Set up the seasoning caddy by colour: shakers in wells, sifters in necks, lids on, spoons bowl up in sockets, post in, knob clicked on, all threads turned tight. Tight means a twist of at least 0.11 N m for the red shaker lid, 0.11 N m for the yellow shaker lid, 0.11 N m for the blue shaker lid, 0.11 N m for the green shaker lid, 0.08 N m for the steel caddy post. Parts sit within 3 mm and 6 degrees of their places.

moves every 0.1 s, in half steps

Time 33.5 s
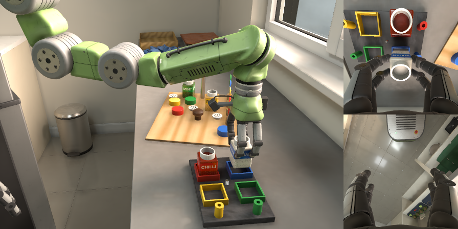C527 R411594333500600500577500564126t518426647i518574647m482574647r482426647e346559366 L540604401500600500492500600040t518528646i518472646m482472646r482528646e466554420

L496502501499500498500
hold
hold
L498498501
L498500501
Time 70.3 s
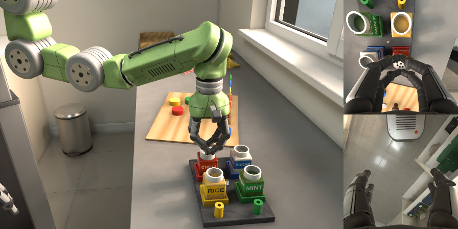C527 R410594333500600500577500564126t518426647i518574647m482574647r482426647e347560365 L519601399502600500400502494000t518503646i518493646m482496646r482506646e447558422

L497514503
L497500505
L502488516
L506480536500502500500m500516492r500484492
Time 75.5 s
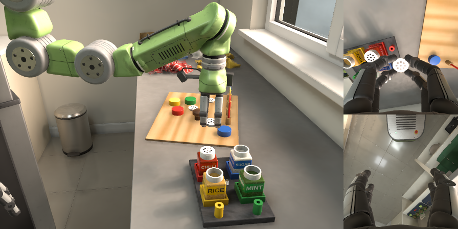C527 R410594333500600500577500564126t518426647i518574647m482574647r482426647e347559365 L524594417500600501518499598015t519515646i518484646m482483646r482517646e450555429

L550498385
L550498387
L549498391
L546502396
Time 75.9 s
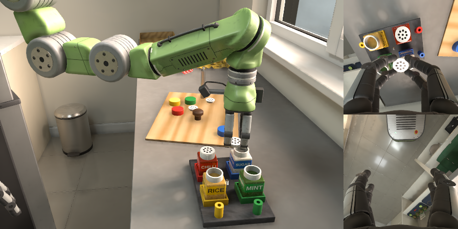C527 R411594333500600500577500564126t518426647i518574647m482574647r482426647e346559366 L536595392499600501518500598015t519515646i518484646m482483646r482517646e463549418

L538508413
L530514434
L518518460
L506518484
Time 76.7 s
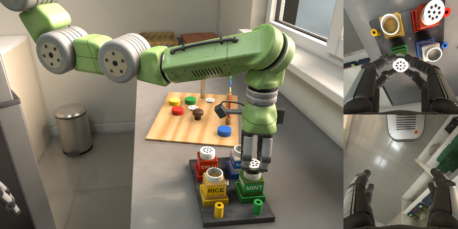C527 R410594333500600500577500564126t518426647i518574647m482574647r482426647e346559366 L542600380500600500518500598015t519515646i518484646m482483646r482517646e471547409

L499502498
L499504498
L498506499
L498508501
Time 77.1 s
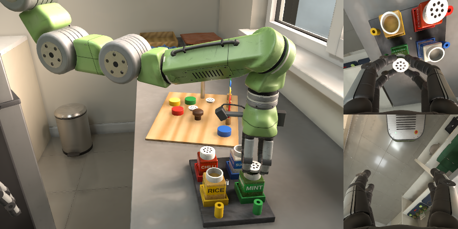C527 R411594333500600500577500564126t518426647i518574647m482574647r482426647e346559366 L542601379500600500518500598015t519515646i518484646m482483646r482517646e471547409

L496510501
L496508501
L496506501
hold
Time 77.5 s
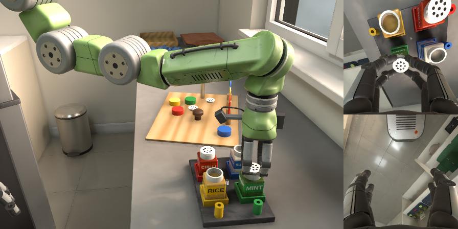C527 R410594333500600500577500564126t518426647i518574647m482574647r482426647e346559366 L542603379501600500518500598015t519515646i518484646m482484646r482516646e471548409

hold
L498502501t500498500i500503499m500504499r500496499
L498500501t500499500i500501500m500502500r500499500
L496498501t500501500i500499500m500499500r500501500
L496496501i500499500m500499500r500501500
L498492501t500502500i500498500m500498500r500502500
L498486501
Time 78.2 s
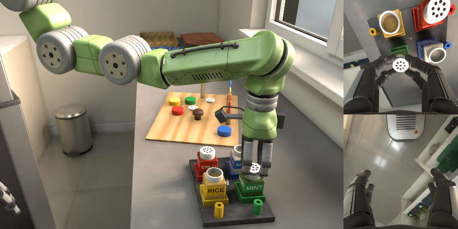C527 R411594333500600500577500564126t518426647i518574647m482574647r482426647e346559366 L542602379500600500518500598018t519517646i518482646m482482647r482518646e471548409

L498482501
L496482501t500501500
Lt500501500
Lt500502500i500499500m500499500
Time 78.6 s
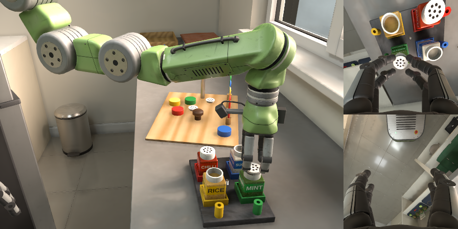C527 R410594333500600500577500564126t518426647i518574647m482574647r482426647e346559366 L542599380500600500518500598021t519519647i518481646m482481647r482519646e471547409

Lr500501500e503486497
Lt500495500i500504500m500505500r500496500
Lt500495500m500505500
Lt500495500m500505500r500495500
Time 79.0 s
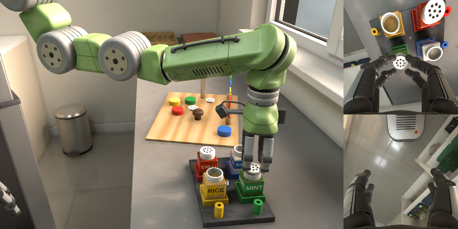C527 R411594333500600500577500564126t518426647i518574647m482574647r482426647e346559366 L542599380500600500518500598016t519516647i518483646m482484647r482517646e471546409

Lt500495500i500504500m500505500r500495500
Lt500495500i500504500m500505500r500495500
Lt500495500i500504500m500505500r500495500
Lt500495500i500504500m500505500r500495500
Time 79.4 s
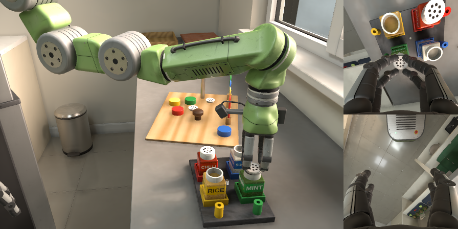C527 R410594333500600500577500564126t518426647i518574647m482574647r482426647e346559366 L542599380500600500518500598006t519510647i518488646m482489647r482511647e471546409

Lt499495500i500504500m500505500r500495500
Lt499495500i500504500m500505500r500495500
Lt500497500i500504500m500504500r500495500
L496500501i500505500
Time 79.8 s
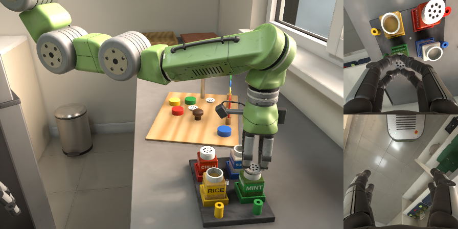C527 R410594333500600500577500564126t518426647i518574647m482574647r482426647e346559366 L542599380500600500518500598000t518505647i518491647m482493648r482507647e471546409

L496506501t500497499i500503499m500504498r500496498
L498514501t500495498i500505498m500507497r500494497
L498520501t500494497i500507496m500509496r500492496
L496524501t500490495i500514493m500516493r500485493
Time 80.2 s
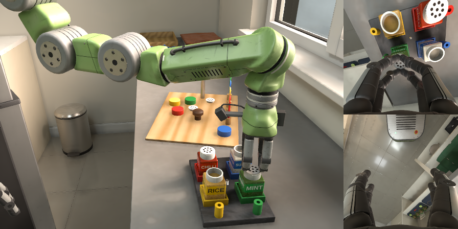C527 R410594333500600500577500564126t518426647i518574647m482574647r482426647e346559366 L542601379501600499518500598000t519504646i518492646m482494647r482506647e471547409

L496526501t500488494i500517492m500519491r500482491
L496530501m500518491
hold
hold
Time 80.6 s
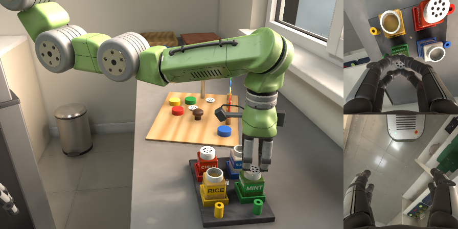C527 R410594333500600500577500564126t518426647i518574647m482574647r482426647e347559365 L542601379502600499518500598000t518503646i518493646m482495646r482506646e471547409

hold
L497514503
L495500505
L494488516
L489478536500498500500t500490495r500483492
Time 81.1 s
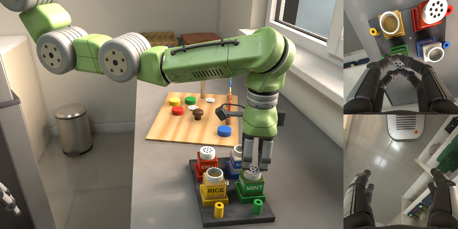C527 R411594332500600500577500564126t518426647i518574647m482574647r482426647e347559365 L542601380500600500518500598000t518503646i518493646m482495646r482506646e471546410

L481472567500488500500t500497497i500508495m500508495r500492495
L474474596500476500500t500512500i500493499m500492499r500508499
L473476613500466500500t500521500i500483500m500480500r500519500
L473480621501458502500t500520501i500482502m500480501r500519501
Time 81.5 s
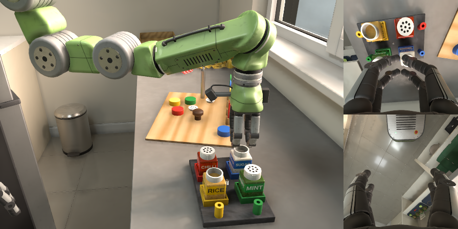C527 R410594333500600500577500564126t518426647i518574647m482574647r482426647e346559366 L538595399501600499503501600010t518514646i518487645m482489645r482512646e464548419

L473482621501454502500
L475484623501450502500
L475484623501448502500t500501500
L476486625502446501500
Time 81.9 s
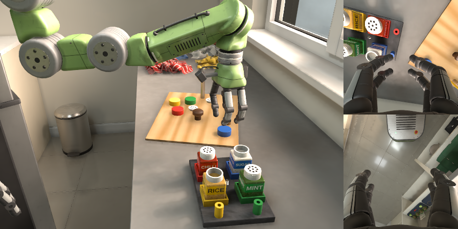C527 R411594333500600500577500564126t518426647i518574647m482574647r482426647e346559366 L533592425500600499467501594035t518526647i518475647m482474647r482526647e457547431

L476490627502444501500
L481492628502442499500
L488496625502442499500
L492500624501442502500
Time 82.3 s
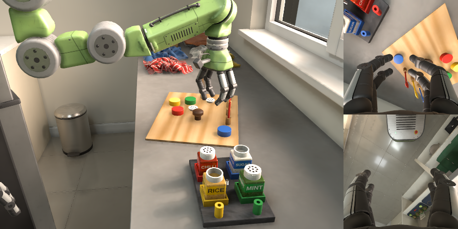C527 R410594333500600500577500564126t518426647i518574647m482574647r482426647e346559366 L529591453500600500430501572035t518526647i518475647m482474647r482526647e455545441

L499498625500444500500
L505498625502444499500
L511498625502446499500
L515502624502448499500e537488560
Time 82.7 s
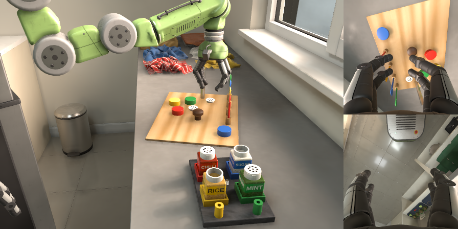C527 R411594333500600500577500564126t518426647i518574647m482574647r482426647e346559366 L530591480500600499407500537035t518526647i518475647m482474647r482526647e460541452

L515514624502452499500
L515528618502456499500
L513542608503460497500
L510554597503466497500
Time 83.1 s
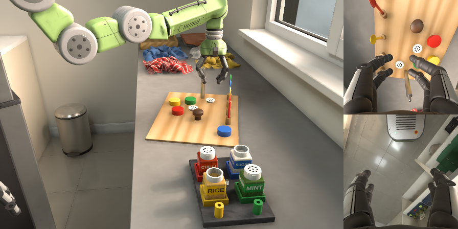C527 R411594333500600500577500564126t518426647i518574647m482574647r482426647e346559365 L534597506499600499400499503035t518526647i518475647m482474647r482526647e468538467

L507558573503480497500
L505554550503492497500
L502544524
L502528508
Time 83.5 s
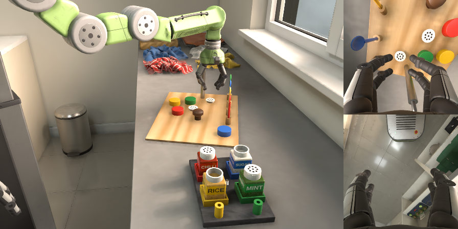C527 R410594333500600500577500564126t518426647i518574647m482574647r482426647e346559365 L535609518500600499400500493035t518526647i518475647m482474647r482526647e472539474

Re502498499 L500514500e502524499
hold
L497500497500500500500
hold
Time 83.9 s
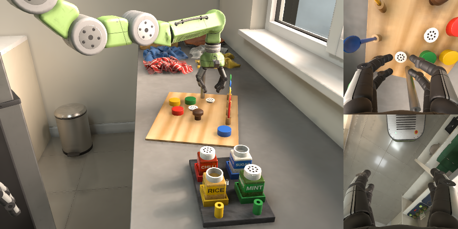C527 R410594333500600500577500564126t518426647i518574647m482574647r482426647e346559365 L535611518500600500400500493035t518526647i518475647m482474647r482526647e472542474

L498502499
L498518499
L498536499
L498546499
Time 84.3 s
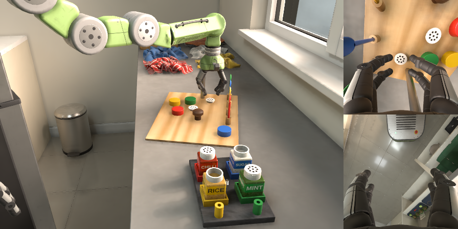C527 R410594333500600500577500564126t518426647i518574647m482574647r482426647e346559366 L535615518500600500400500493035t518526647i518475647m482474647r482526647e472544474

L498544499t500497500i500504500m500503500r500497500
L498534499t500495500i500506500m500505500r500495500
L498522501t500495500m500505500r500495500
L498510499t500495500i500506500m500505500r500495500
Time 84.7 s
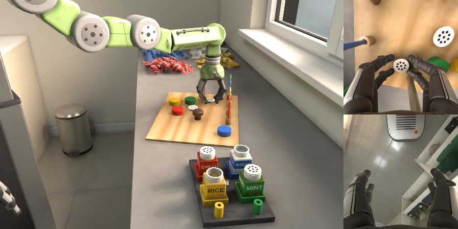C527 R410594333500600500577500564126t518426647i518574647m482574647r482426647e346559366 L536623518500600500400500493026t518522647i518480647m482478647r482522647e473546475

L496504499t500495500i500505500m500505500r500495500
Lt500495500i500506500m500505500r500495500
Lt500495500i500506500m500505500r500495500
Lt500499500i500503500m500501500r500499500
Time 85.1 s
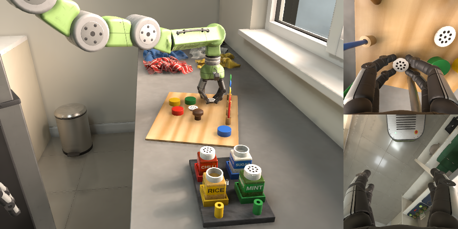C527 R410594333500600500577500564126t518426647i518574647m482574647r482426647e346559366 L536623518501600500400501493017t518517647i518483647m482482647r482518647e473546475

Lt500497499i500505498m500506498r500495498
Lt500496498i500507497m500508497r500493497
Lm500507497
L495502495m500506498
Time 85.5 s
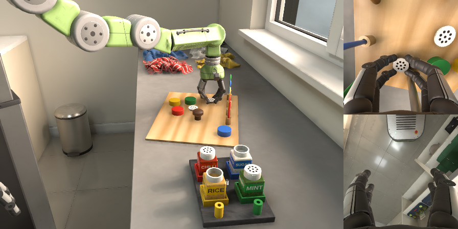C527 R410594333500600500577500564126t518426647i518574647m482574647r482426647e346559365 L536623518500600500400500493015t519516646i518485646m482484646r482517646e473546475

L492490486
L488472470
L479454446
L470444419
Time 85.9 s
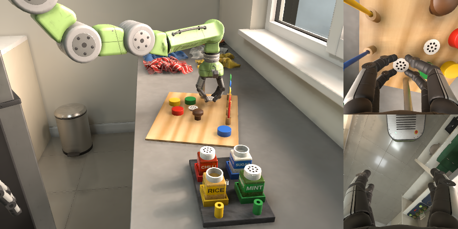C527 R411594333500600500577500564126t518426647i518574647m482574647r482426647e346559366 L533617509501600500400501493014t519516646i518485646m482484646r482517646e468549469

L463438402e452520438
L462438396
L463440396
L463442396
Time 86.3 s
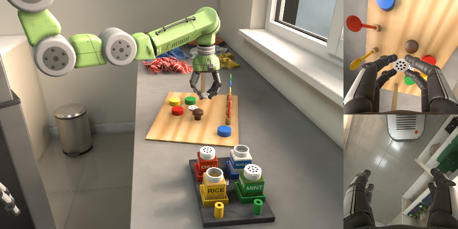C527 R410594333500600500577500564126t518426647i518574647m482574647r482426647e346559366 L526603487501600501400501493014t519516646i518485646m482484646r482517646e457552455

L463444394
L466450389e460488451
L471464386e469500455
Re500498500 L481480385e478516458
